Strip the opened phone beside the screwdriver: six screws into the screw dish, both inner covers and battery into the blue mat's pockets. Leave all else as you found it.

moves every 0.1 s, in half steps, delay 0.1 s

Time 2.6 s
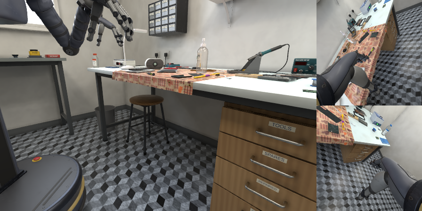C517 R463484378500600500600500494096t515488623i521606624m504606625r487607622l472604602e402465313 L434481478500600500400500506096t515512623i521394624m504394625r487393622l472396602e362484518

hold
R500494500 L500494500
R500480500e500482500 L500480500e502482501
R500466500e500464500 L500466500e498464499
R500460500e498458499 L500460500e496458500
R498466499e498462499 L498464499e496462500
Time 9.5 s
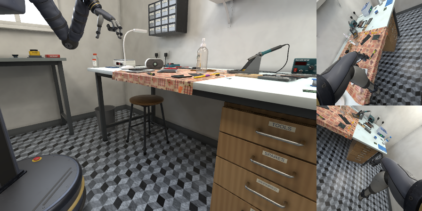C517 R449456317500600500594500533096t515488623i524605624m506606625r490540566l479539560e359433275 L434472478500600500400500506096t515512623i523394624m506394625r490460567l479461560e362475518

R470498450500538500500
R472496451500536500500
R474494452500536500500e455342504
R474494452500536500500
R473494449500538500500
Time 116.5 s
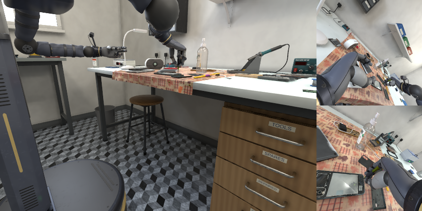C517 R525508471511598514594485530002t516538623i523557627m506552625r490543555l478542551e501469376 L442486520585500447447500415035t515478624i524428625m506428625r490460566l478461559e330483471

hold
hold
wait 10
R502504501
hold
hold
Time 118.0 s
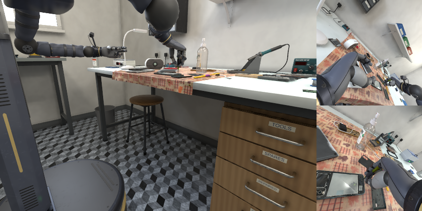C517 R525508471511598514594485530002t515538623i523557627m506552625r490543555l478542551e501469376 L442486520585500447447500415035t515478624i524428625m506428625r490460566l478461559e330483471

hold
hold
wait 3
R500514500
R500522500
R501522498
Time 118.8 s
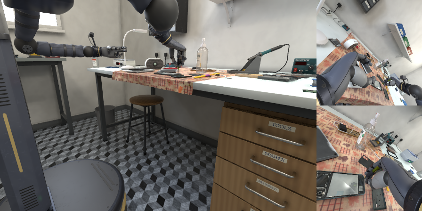C517 R525508472511598514594485530002t515538624i523557626m506552624r490543555l478542551e501469376 L442486520585500447447500415035t515478624i524428625m506428625r490460566l478461559e330483471

R501522498
hold
Rt502512496i499490496m500496498
hold
hold
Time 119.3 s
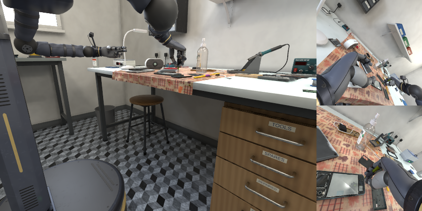C517 R525508471512598514594484529001t515538623i524557626m506551624r490543555l478542551e501469376 L441486519585500447447500415035t515478624i524428625m506428625r490460566l478461559e330483471

hold
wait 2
R500510500
R500500500
R502500501
hold
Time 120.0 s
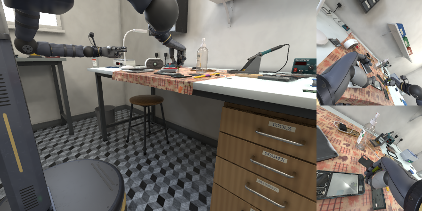C517 R525508471511598514594485530001t515538623i525557626m506551624r490543555l478542551e501469376 L442486520585500447447500415035t515478624i524428625m506428625r490460566l478461559e330483471

hold
R500500500t501510497i497491497m500498499
Rt501508497i497492497m500499499
hold
Rt501508498
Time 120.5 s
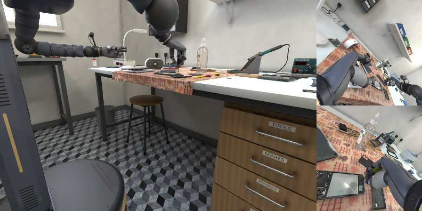C517 R525508471511598514594485530001t514538624i524557626m506551624r490543555l478542551e501469376 L442486520585500447447500415035t515478624i524428625m506428625r490460566l478461559e330483471

hold
hold
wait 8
R500498500
hold
hold
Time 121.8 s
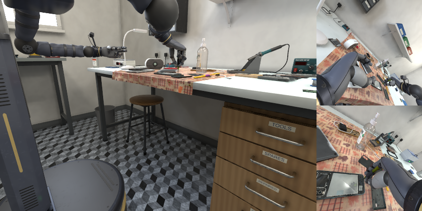C517 R525508471511598514594486530001t514538624i524557626m506551624r490543555l478542551e501469376 L442486520585500447447500415035t515478624i524428625m506428625r490460566l478461559e330483471

hold
hold
Rm500499500
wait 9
R499500502
hold
hold
hold
hold
hold
hold
hold
hold
R499500497
hold
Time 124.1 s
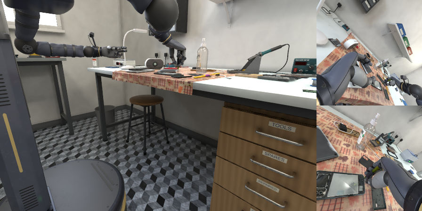C517 R525508472511598514594485530001t514538624i524557626m506551624r490543555l478542551e501469376 L442486520585500447447500415035t515478624i524428625m506428625r490460566l478461559e330483471

R500500500
hold
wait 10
R501500498
hold
hold
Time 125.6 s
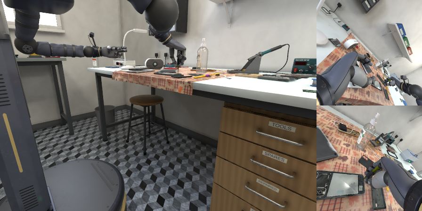C517 R525508471511598514594485530001t514538624i524557626m506551624r490543555l478542551e501469376 L442486520585500447447500415035t515478624i524428625m506428625r490460566l478461559e330483471

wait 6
R498500499
hold
hold
hold
Ri499492498
hold
hold
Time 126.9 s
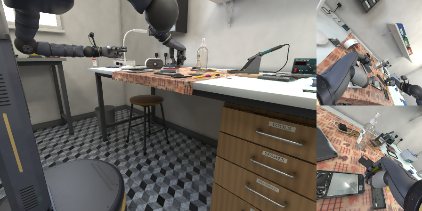C517 R525508471511598514594485530001t514538624i524558626m506551624r490543555l478542551e501469376 L442486520585500447447500415035t515478624i524428625m506428625r490460566l478461559e330483471

hold
Rt501510497i498491497m500498499
R499498502
hold
hold
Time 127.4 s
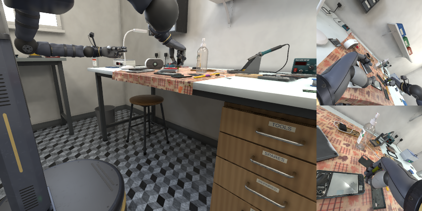C517 R525508471511598514594485530001t514538624i526557627m506551624r490543555l478542551e501469376 L442486520585500447447500415035t515478624i524428625m506428625r490460566l478461559e330483471

hold
hold
R501500498
hold
hold
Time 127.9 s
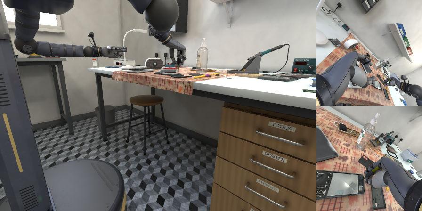C517 R525508471511598514594485530001t514538624i526557627m506551624r490543555l478542551e501469376 L442486520585500447447500415035t515478624i524428625m506428625r490460566l478461559e330483471

R500500500
hold
Rt503509497i497491497
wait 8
R501500498
hold
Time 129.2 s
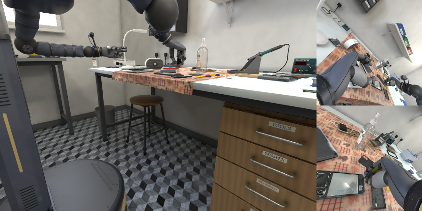C517 R525508471511598514594485530001t514538624i526557627m506551624r490543555l478542551e501469376 L442486520585500447447500415035t515478624i524428625m506428625r490460566l478461559e330483471

hold
hold
hold
hold
Rt504510497i496490497
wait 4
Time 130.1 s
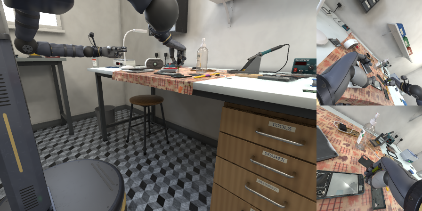C517 R525508471511598514594485530001t515538624i525557627m506551624r490543555l478542551e501469376 L442486520585500447447500415035t515478624i524428625m506428625r490460566l478461559e330483471

hold
R498500499
hold
R500500500
hold
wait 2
